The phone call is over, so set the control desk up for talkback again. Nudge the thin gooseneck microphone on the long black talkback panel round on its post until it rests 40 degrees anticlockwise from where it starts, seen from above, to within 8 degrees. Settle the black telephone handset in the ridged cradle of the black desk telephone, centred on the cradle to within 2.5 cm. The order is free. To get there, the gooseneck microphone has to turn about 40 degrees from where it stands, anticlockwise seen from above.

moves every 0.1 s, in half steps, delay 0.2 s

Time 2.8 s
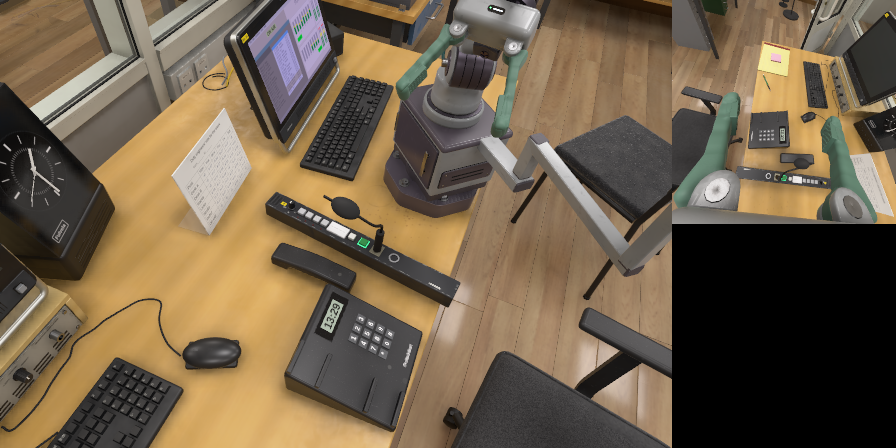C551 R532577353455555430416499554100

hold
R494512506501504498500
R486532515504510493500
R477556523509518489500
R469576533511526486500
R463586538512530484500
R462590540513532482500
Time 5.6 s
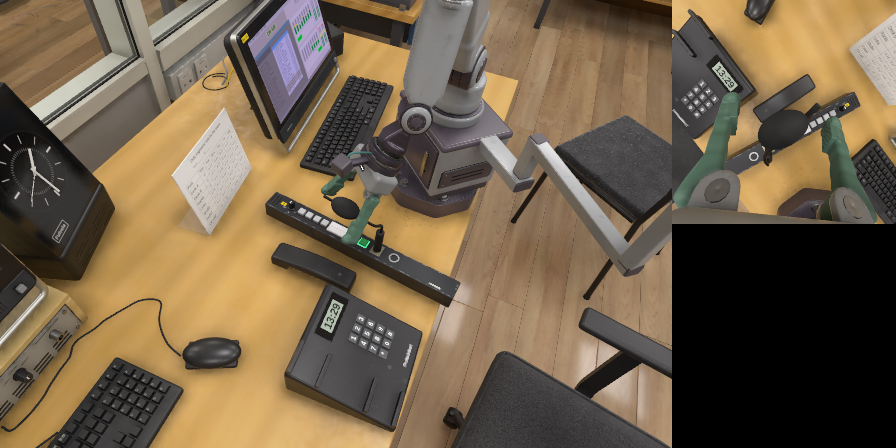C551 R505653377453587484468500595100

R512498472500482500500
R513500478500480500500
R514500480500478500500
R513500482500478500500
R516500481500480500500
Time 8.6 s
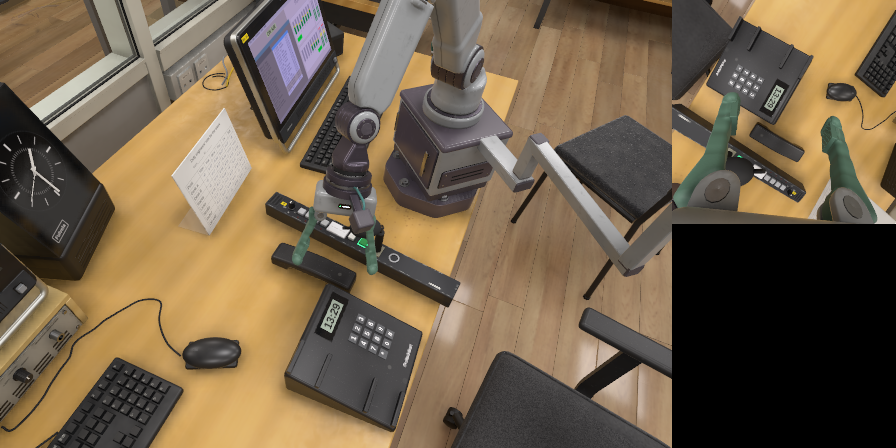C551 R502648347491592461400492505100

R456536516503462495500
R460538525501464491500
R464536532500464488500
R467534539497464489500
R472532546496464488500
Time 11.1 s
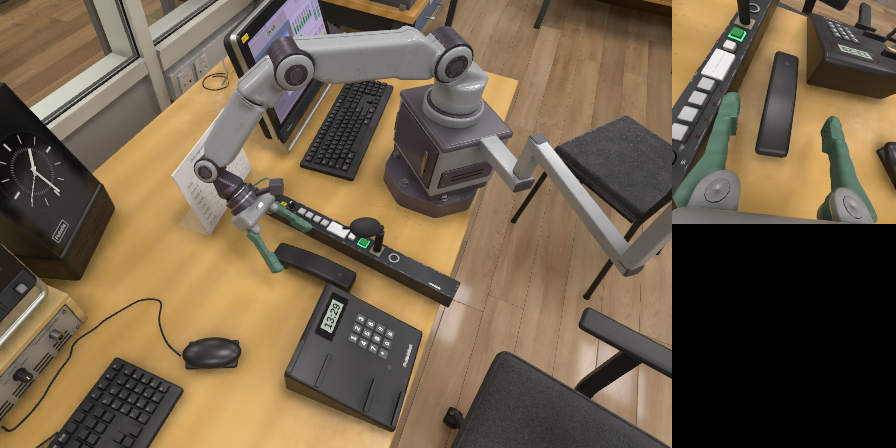C551 R485685381567564463455496411100

R528534491
R525528489
R520520491
R510510494
hold
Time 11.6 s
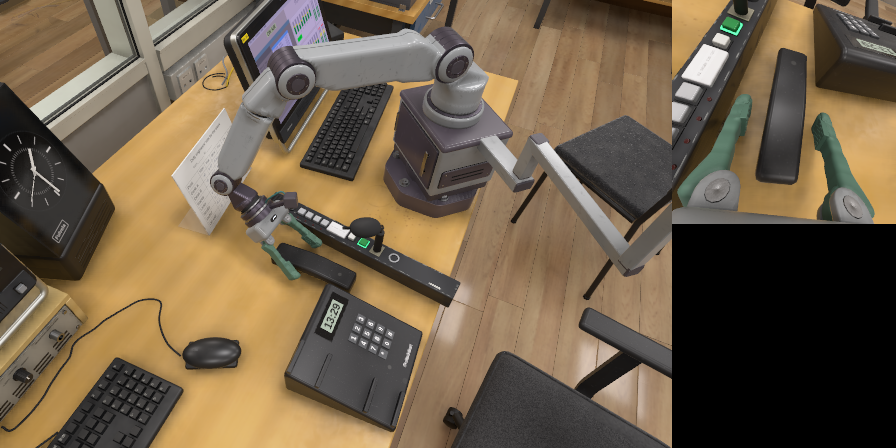C551 R492694379567564463454497411076

hold
R500500500
R500500500500500500460
R500500500500500500460
R500500500500500500460
R500500500500500500461
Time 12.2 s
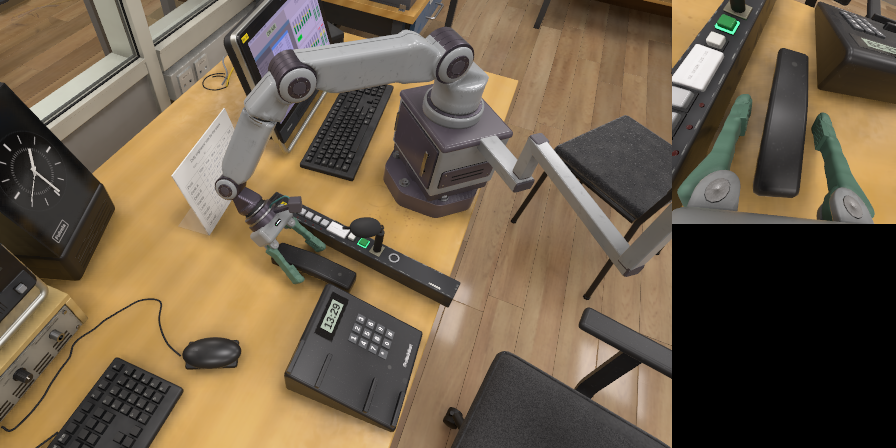C551 R493695379567564463454497411076

hold
hold
R500496500
R500484500
R500466500
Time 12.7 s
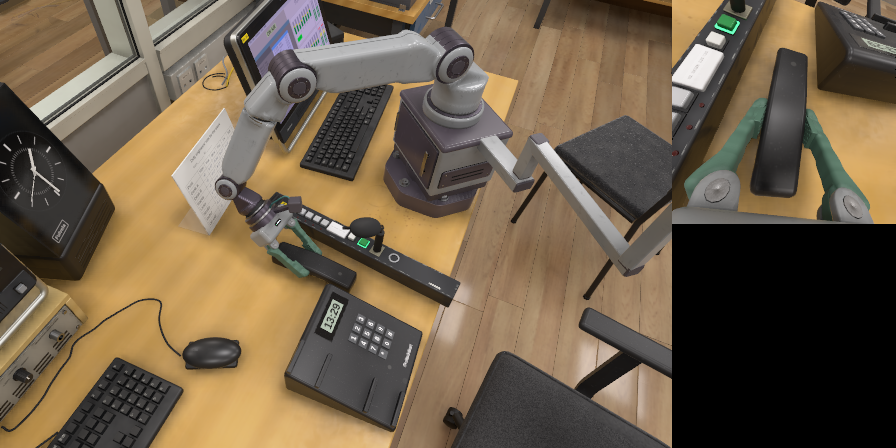C551 R493695379567564463454497411039

R500446500
R500434500
R500432500
R500438500
R500452500
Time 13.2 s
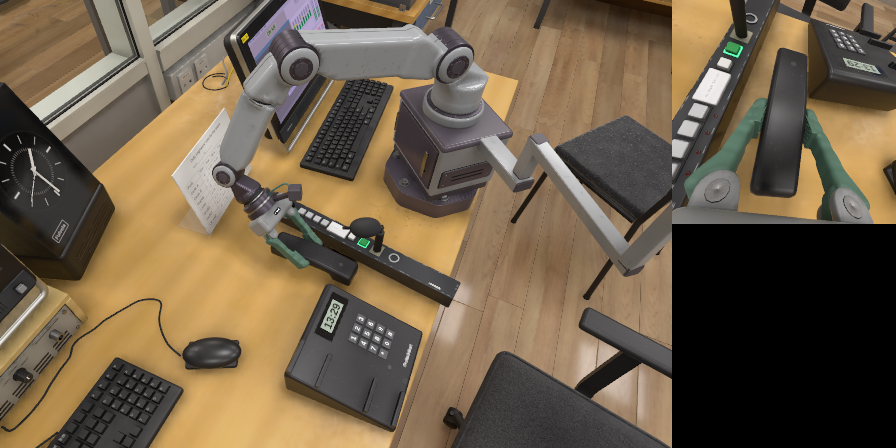C551 R493685379566565463454496411039

R500468500
R500484500
hold
hold
hold
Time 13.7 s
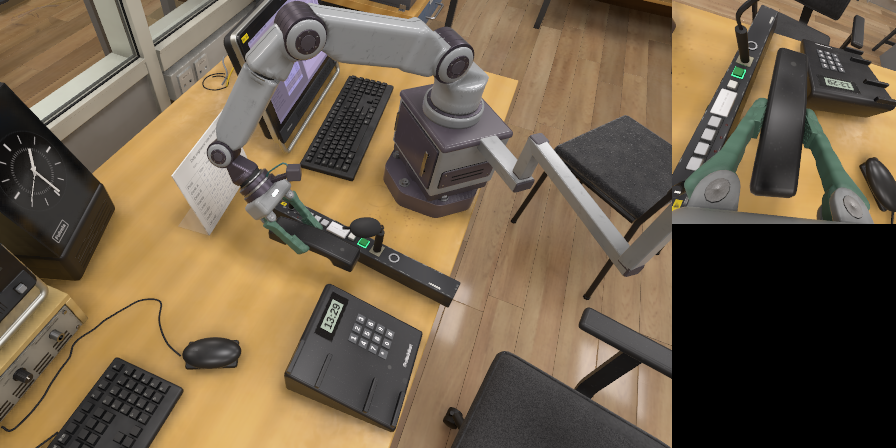C551 R493674379567565463454497411039

R506490482
R512478461502498504500
R519468437505498508500
R524466421504498509500
R527470411504498509500
R529478405504498509500
